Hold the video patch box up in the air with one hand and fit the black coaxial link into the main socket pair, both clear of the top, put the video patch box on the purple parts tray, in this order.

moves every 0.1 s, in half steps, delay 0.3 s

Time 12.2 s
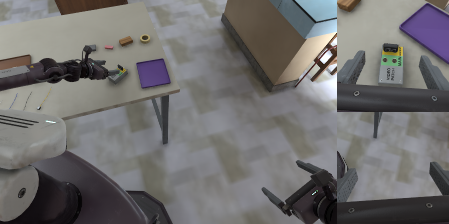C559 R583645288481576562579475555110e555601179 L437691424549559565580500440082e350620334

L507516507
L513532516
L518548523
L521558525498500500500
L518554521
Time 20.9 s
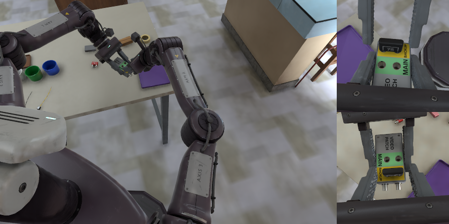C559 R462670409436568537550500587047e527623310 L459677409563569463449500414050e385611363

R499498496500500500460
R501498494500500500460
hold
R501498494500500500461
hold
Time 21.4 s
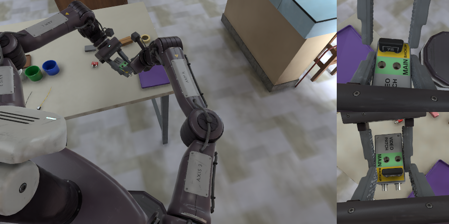C559 R462670409437568537550500587046e526622310 L459677409563569463449500414050e385611363

hold
hold
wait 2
R501494494
R501488494
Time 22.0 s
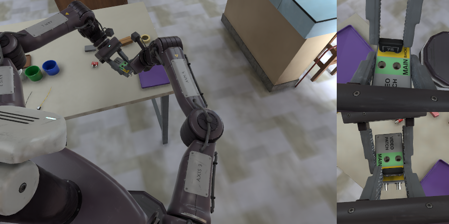C559 R462670409437568537550500587031e526622310 L459677409563569463449500414050e385611363

R501482494
R503480493
R503478493
R503474493 L497508496
R501472494
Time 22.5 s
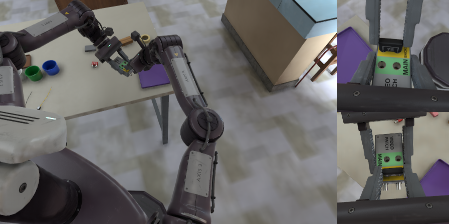C559 R462669409437569536550500586031e526622310 L459676409563568463449500414050e385611363

R501474494
R505492491
hold
R503500493
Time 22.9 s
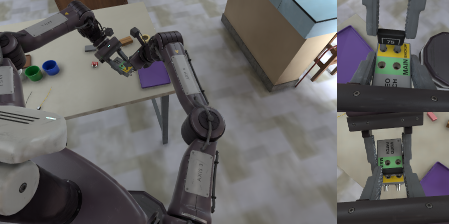C559 R462664409437568537550500587031e527620310 L459677409563568463449500414050e385611363

hold
R497500494
R490498500
R485496505
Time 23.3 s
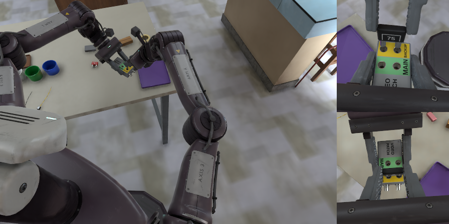C559 R463664408436568537550500587031e527619310 L459677409563569463449500414050e385611363

R479498506
R477500506
R484502503
R494504499
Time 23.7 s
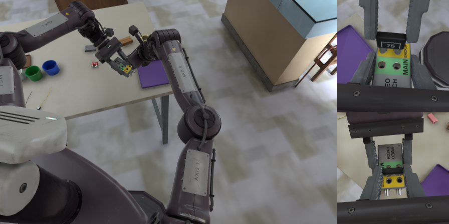C559 R459664410436568536550500587031e522618311 L459677409563569463449500414050e385611363

R501504494
hold
hold
hold
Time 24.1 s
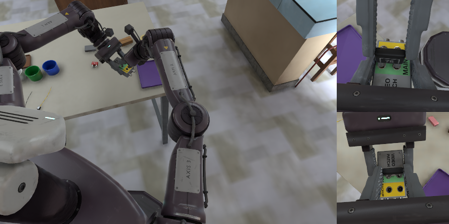C559 R457665412437568537550500587031e517617311 L459677409563569463449500414050e385611363

hold
hold
R501498492
R500498490
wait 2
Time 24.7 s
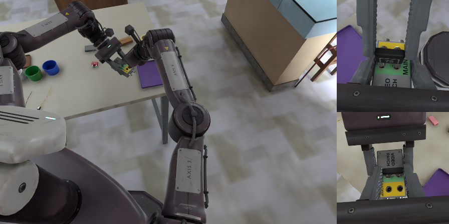C559 R457665412437568537550500587031e518618311 L459677409563569463449500414050e385611363

hold
R501502492
R501504492
R499508494
R499510494
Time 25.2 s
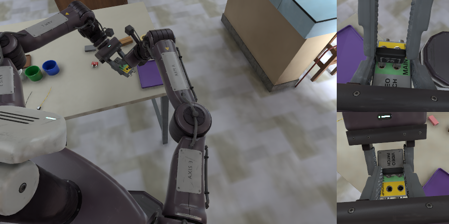C559 R457665411437568537550500587031e518618311 L459677409563569463449500414050e385611363

hold
R501502492
hold
hold
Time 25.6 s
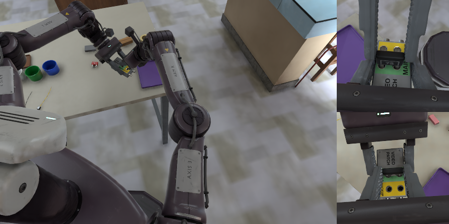C559 R457667412436568537550500587031e518619311 L459678409563569463449500414050e385611363

R501508492
R499514492
R499520492
R499522492500500500500e494506501
R499526492e494506501
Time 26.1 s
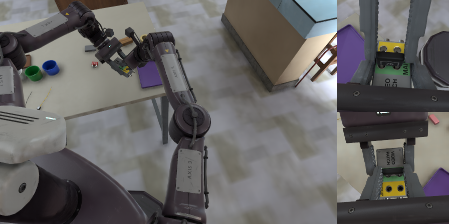C559 R457668412436568537550500587031e518619311 L459678409563569463449500414050e385611363

R499528494e484506503
Re480504502
hold
R501504492
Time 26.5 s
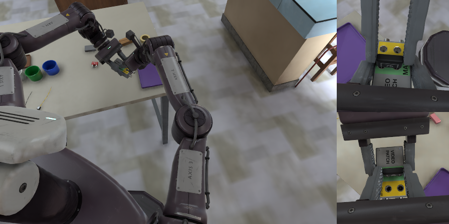C559 R456671412435567537550500587031e520620311 L459679409562569463450499414050e385612363

R502494489
R502488489
R503486491
R501490492
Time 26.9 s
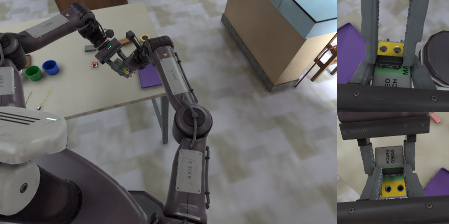C559 R456670412436567537550500587031e520620311 L459678409562569463449499414050e385612363

hold
hold
R501498492498500500525
R501500492
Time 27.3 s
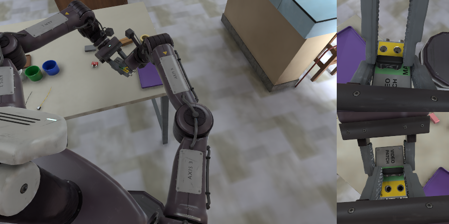C559 R457669412437568537550500586031e520619311 L459677409563568463449500414050e385611363

hold
hold
R501498492
R503496491
R508488488
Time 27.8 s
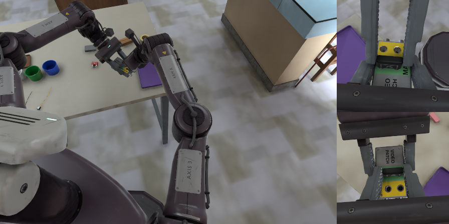C559 R457669412437568537550500586032e519618311 L459677409563568463449500414050e386612363

R517476483 L501498496
R528460477 L511500502500494498500
R540450473 L522500512499486496500
R551446467 L532504523499478496500
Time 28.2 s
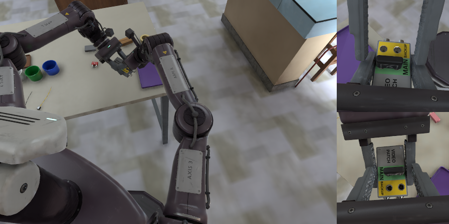C559 R457668411437568536550501586056e521618311 L459677409563569463449500414050e385612363

R556446462 L542504531499470494500
R556448462 L547506538499466492500
R553454464 L548506542498464490500
R541464470 L550506544498462490500
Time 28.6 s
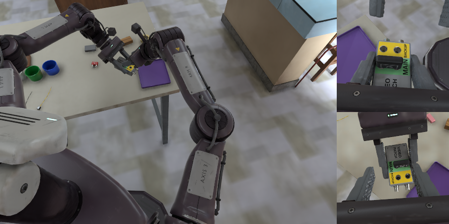C559 R465658406437568537551500586056e533615308 L463678412567567469458500409050e384615363

R529474479e515500493 L550512544501464492500
R514486487e504502499 L550536544501472494500
L550562542499480496500
L542572533500488498500
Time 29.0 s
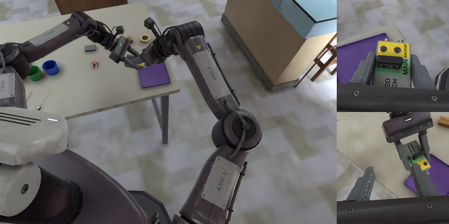C559 R477648399437568537551500586056e546612302 L476681423578561489486500401050e383624363

L532566523
L523552514
L516536507
L507516503
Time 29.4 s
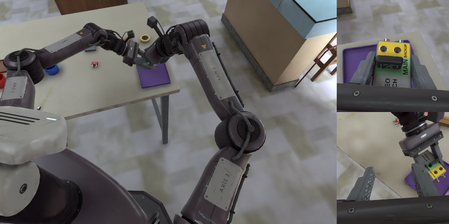C559 R478647399437568537550501586056e546612302 L485692431580559499498500400050e391630365

L502502498
hold
hold
hold
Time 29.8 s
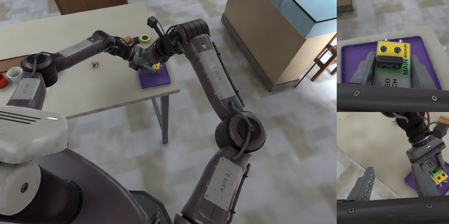C559 R478647399437568536550501586056e546612302 L488701434580559499499500400050e399634366

hold
R502498498
hold
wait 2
L501510496
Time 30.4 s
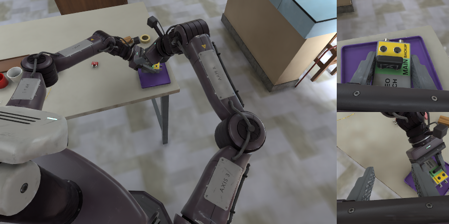C559 R479647399437568536550501586056e546612302 L488701434580560499499500400050e399634366

L501524496
L501528494
L501522494
L499516496
L499510496
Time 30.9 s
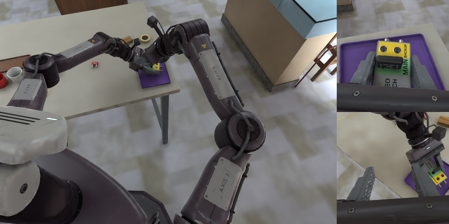C559 R479647399437568536550501586056e546612302 L488704434580559499499500400050e401635366

hold
hold
hold
L501498496500500500528
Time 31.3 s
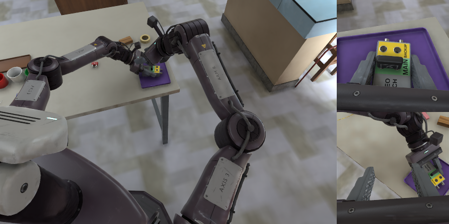C559 R478647399437568536550501586056e546612302 L488709434580559499499500400050e402637366

hold
hold
hold
hold
hold
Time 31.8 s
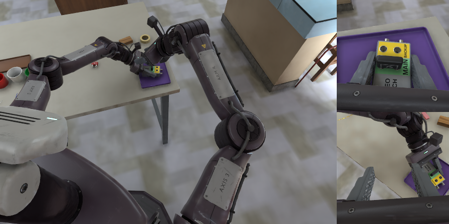C559 R479647399437568536550501586056e546612302 L488709434581559499499500400050e402637366

hold
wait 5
L497488494
L491474495
L481452497
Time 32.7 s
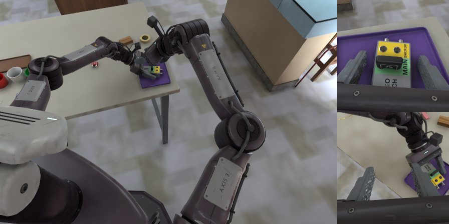C559 R479647399437568536550501586056e546612302 L488709434580559499499500400078e403637366

L471430497
L465418496
L460414495
L464422494
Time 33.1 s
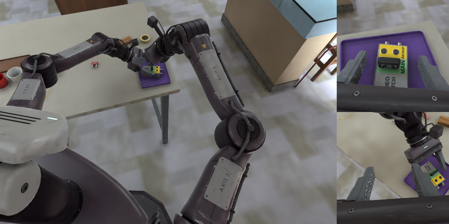C559 R479647399437568536550501586056e546612302 L484699434580559500499500400078e396632366

L473440495
R502500498 L483462497
hold
L499496496
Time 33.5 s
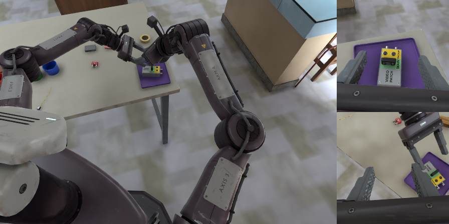C559 R478647399437568536550501586056e546612302 L477684434580559500499500400078e388626364

hold
hold
hold
hold
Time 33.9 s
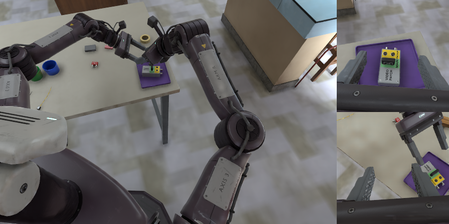C559 R479647399437568536550501586056e546612302 L476681434580559499499500400078e386624364

R501498496
hold
hold
hold
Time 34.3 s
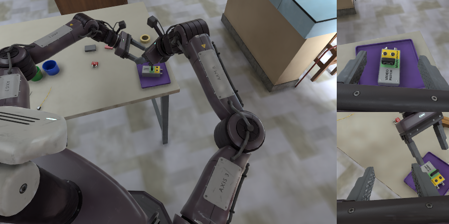C559 R478647399437568536550501586056e546612302 L476681434580559499499500400078e386624364

hold
hold
hold
hold
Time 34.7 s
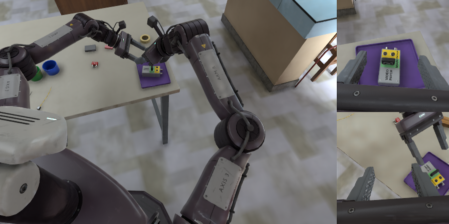C559 R479647399437568536550501586056e546612302 L476681434580559499499500400078e386624364

done
